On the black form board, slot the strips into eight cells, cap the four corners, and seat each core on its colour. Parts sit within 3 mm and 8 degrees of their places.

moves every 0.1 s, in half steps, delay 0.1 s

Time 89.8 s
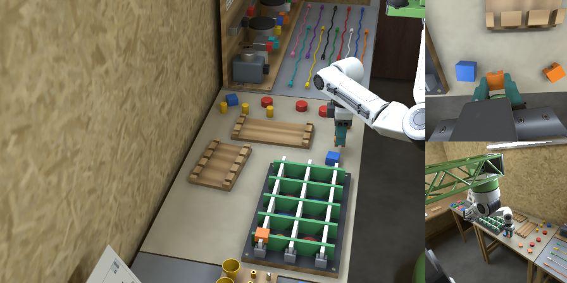C536 R580759607500600500513500599031e613697532

R477458413500504500500
R473466402500504500500
R472472396500504500500
R472480391500504500500
R472484389500504500500
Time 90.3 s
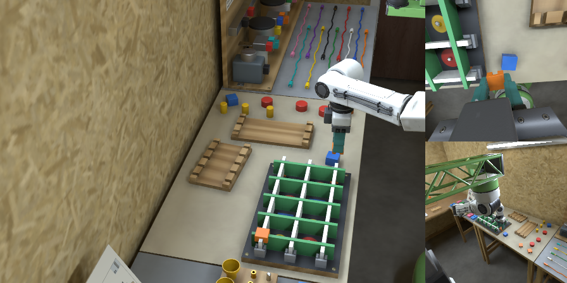C536 R573749582500600500516500599031e624680521

R472488389
R469490388498504501500
R470494390
R470496390500504500500
R472498389500504500500
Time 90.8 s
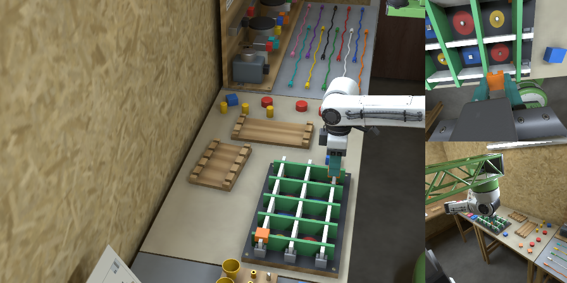C536 R565747553500600500519500598031e636669517

R472498389500504500500e505482496
R470498390498504501500e497486497
R469500388498504501500e491494498
R470502390498504501500e481498499
R471504392500504500500e477500500
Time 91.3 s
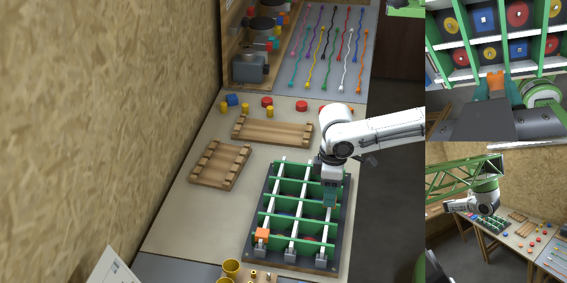C536 R557747523500600500523499597031e637666516

R472506398498504501500e467504501
R474508405498504501500e468506503
R481512426e470510505
R487514448498502501500e472512504
R492508473e486504502
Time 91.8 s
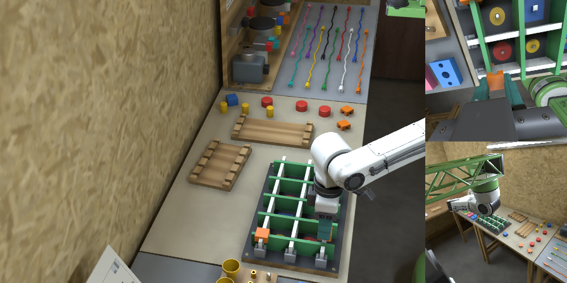C536 R551749498500600500526500597031e628667516

hold
R500500500
hold
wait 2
R501504502
R501512502
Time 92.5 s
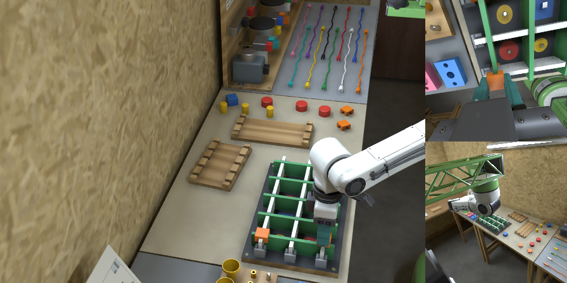C536 R550750496500600500526500597031e627668517

R500516500
R500518500
R500522500
R500528500
R502532499500502500500
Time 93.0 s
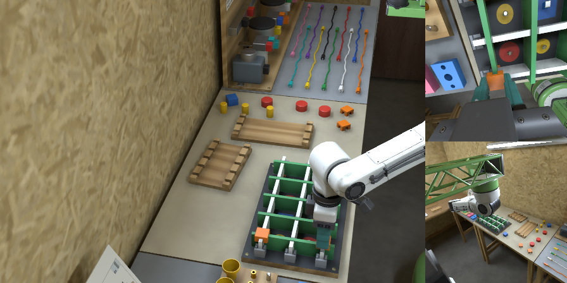C536 R550753496500600500526500597031e626670517

R502530501
R502524501500500500500
R502522501
R502512501
R502502501
R502500501
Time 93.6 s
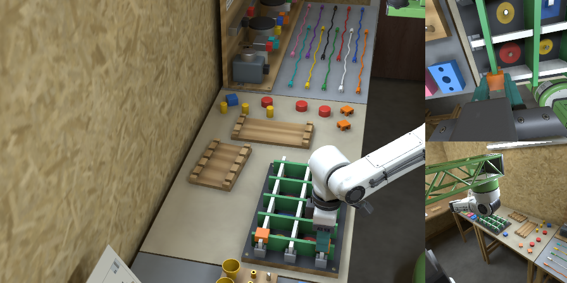C536 R550755496500600500527500596031e626671518

hold
hold
R500500500500500500511
hold
R500498500
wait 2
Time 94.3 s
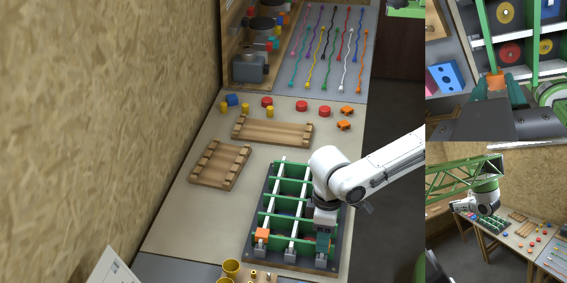C536 R550755496500600500526500596042e626671518

hold
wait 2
R501482502
R503466510e508474493
R510462533500496500500
R517472560500492500508
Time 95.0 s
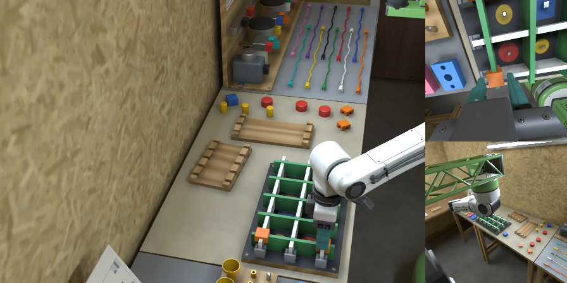C536 R550751497500600500526500596042e627669517

R525482586500488500500
R530492602500486500500e534492496
R530500610502486499500e527496498
R531502612502484499500e519502501
R531506612501484498500e513510502
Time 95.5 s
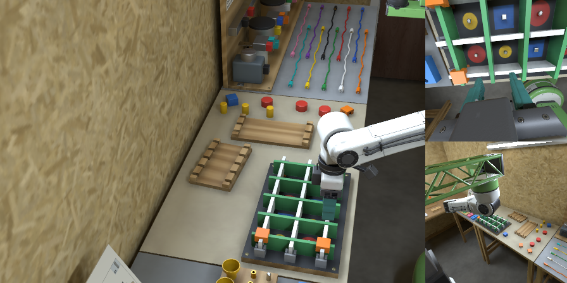C536 R556747520499600500516501599050e636666516

R531508612502486499500e507516504
R531508612502486499500e501518504
R531508612500484500500e493520504
R531510612500484500500
R530510610502486499500
